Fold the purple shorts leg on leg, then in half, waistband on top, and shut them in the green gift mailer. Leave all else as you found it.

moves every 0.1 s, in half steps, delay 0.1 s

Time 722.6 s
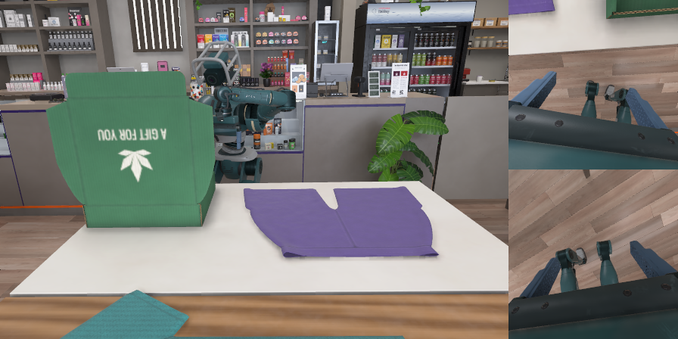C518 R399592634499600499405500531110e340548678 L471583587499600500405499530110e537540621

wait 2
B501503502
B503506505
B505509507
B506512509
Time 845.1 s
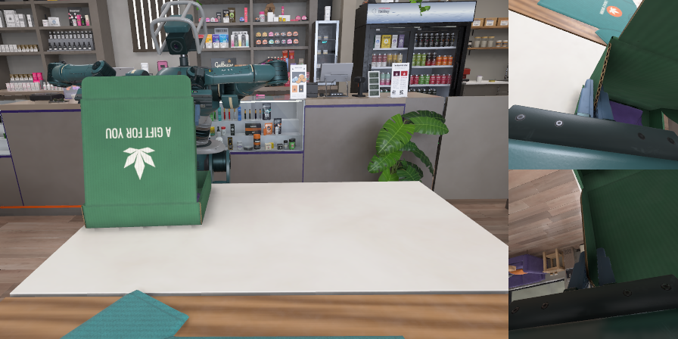C518 R372542508497569428600498494014e313508590 L455544509506560421401496489003e523509575

R502502490 L501502488 B496499501
R501502488 L501502484 B494498501
R501500486 L502502483e497496499 B492498501
R502500483 L502502478 B491497502
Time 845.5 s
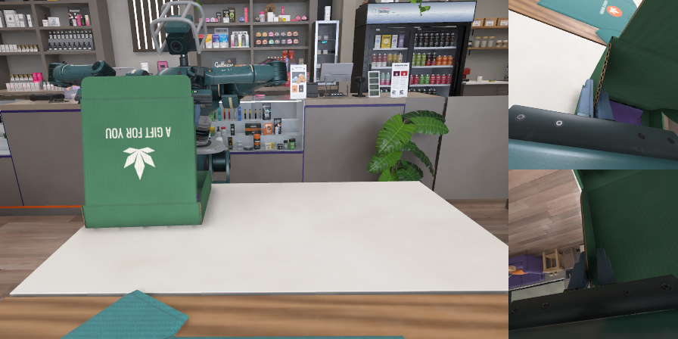C518 R372543508497569428600498494013e313508591 L455544509506561421401496489003e523510576

R503500480 L501502477500500500500 B490497502
R504500478 L502502474 B489496502
R503500476500502500500 L504502473 B487496502
R502500474 L503502471500502500500 B486496502
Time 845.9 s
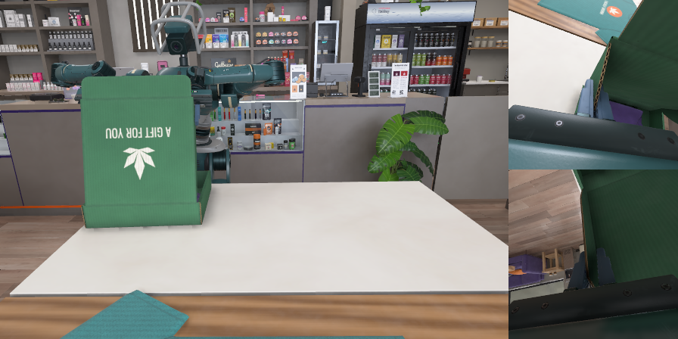C518 R373543508497569428600498494013e314508593 L455544509507560421401496489003e521509581

R502500474 L502502470 B486496502
R504500473 L504502469 B486495503
R503502471500502500500 L503502467 B485495503
R503502471 L503504467 B485495503
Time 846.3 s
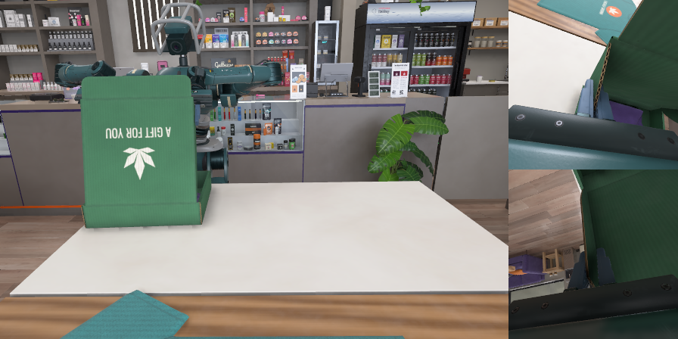C518 R372543508497569428600498494013e316508595 L455544509506560420401497490003e519510587

R505500470 L503502467 B485495502
R505500470 L504502469500500500500e490500494 B485496502
R501500472500502500500 L502504470500502500500e491496496 B485496502
R503500476 L503504471 B486496503
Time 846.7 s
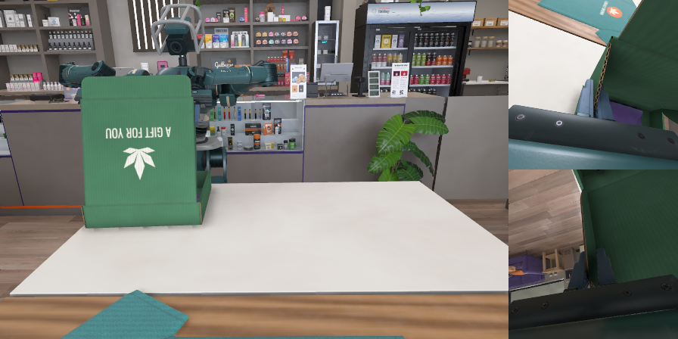C518 R372543508497569428600498494013e319509598 L455544509507560420401497489003e515511593

R503500476e518494491 L503502471 B487496503
R503500476 L502502474 B488496502
R503500480 L504502478 B489496501
R502502483 L503502480 B491497501
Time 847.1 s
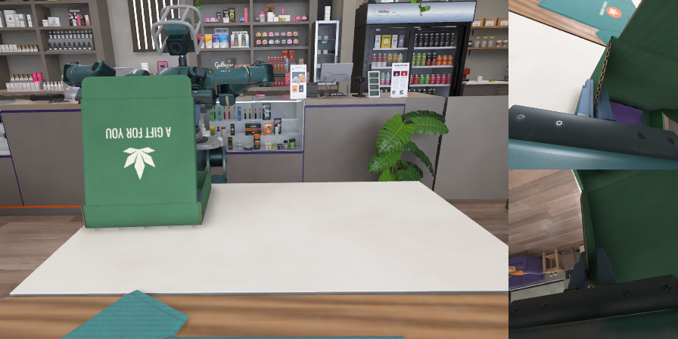C518 R372542509497569428600498494013e322508601 L455544509507560420401497489003e512511598

R501502484500502500500 L501502484503500501500 B492498502
R501502486 L500502487 B493498502
R504500491 L502502490 B495498501
R502500495 L502502495 B497499500
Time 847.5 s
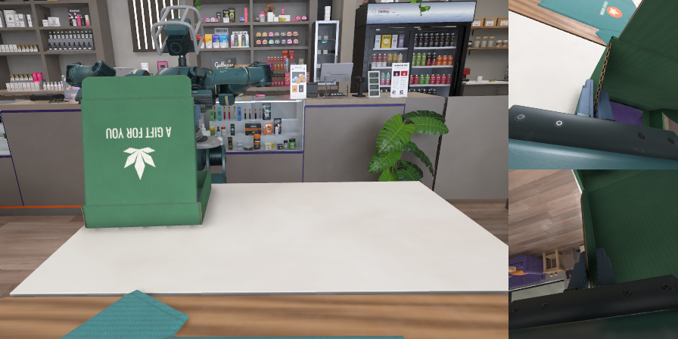C518 R372543509497569428600498494013e324509603 L455544510507560420401496489003e509512601

hold
hold
R501504506499502498496 L499506512494498501500
R503508514496502497500 L499512523487498500500
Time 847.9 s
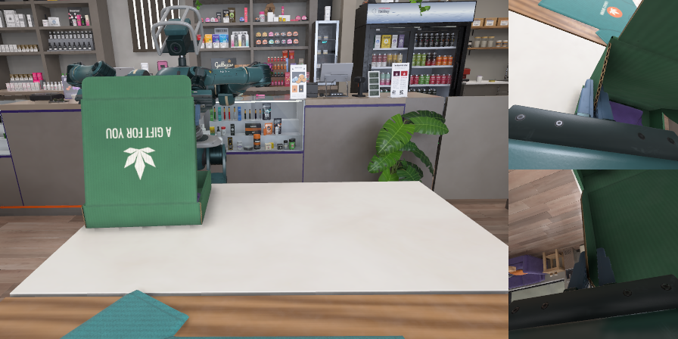C518 R372543509497569428600497494013e324509604 L455544510507560420401496489003e509512602

R505510522495504498500 L499514528487498500500
R505512527496508497500 L498516526488498502500
R502514530497508495500 L496518527488498502500
R502514530495506496500 L496518527488498502500
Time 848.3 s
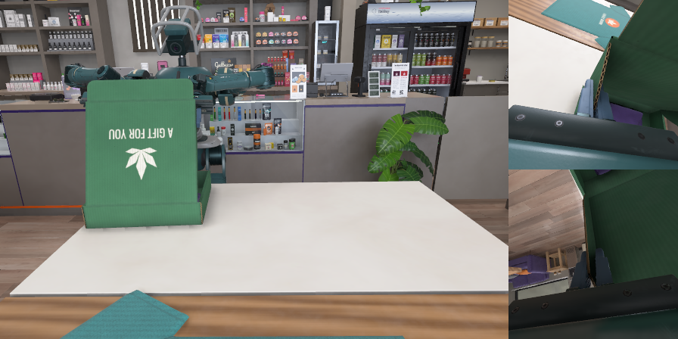C518 R373545514496567426599495490009e321510605 L455547516508550414401495487003e513515604

R502516530496504497500 L496520527488498502500
R501516529496502497500 L498520526487500500500
R501516529496500497500 L497522524487500500500
R501518529495500498500 L499522523488500502500e509514504
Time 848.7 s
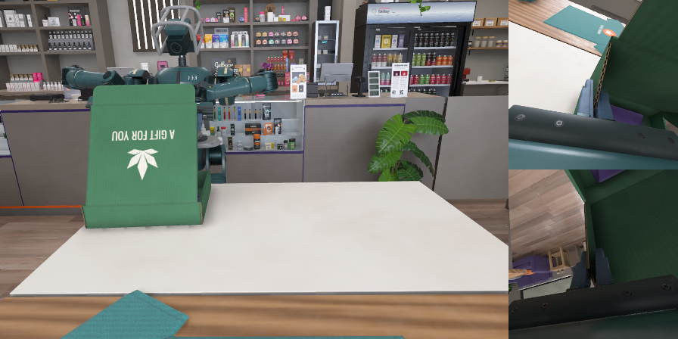C518 R373549521496564424599492488009e317511607 L454550522510540409401493487003e516519605

R501520527 L499522523489502501500
R501520527497498499500 L498524522488502499500
R501520527496498497500 L498524522488500502500
R499522528496500497500 L498526522488500502500
